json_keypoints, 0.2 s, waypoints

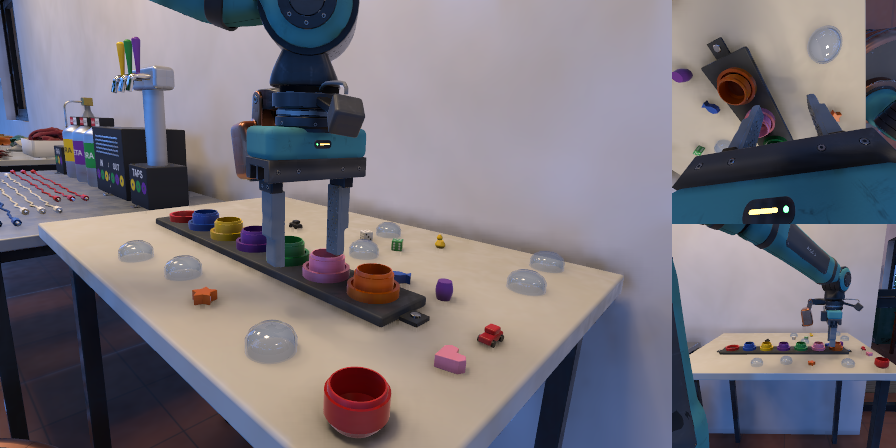R 333 -449 68, 1 1 -100, -93 38 -1, 62. Camera 0 -680 191, 84 50 -23, 52 -86 4
{"arm": {"points": [331.3, -449.6, 187.6, 370.8, -464.4, 68.0, 295.0, -433.4, 67.2]}}

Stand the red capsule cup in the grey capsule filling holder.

{"arm": {"points": [282.2, -498.8, 187.1, 320.7, -514.3, 67.3, 245.0, -483.2, 66.9]}}
